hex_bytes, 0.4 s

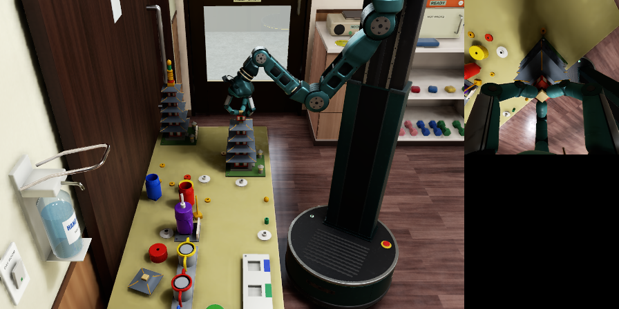R 26 833 1471, -1 100 0, 97 0 23, 17, tips 0 -16 136, 15 9 136, -15 9 136. Base. Camera 1808, -1 57 82, 100 1 0

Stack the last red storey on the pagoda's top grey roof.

7FC7F98A380080080EFB3800800800800800800800800800800800800
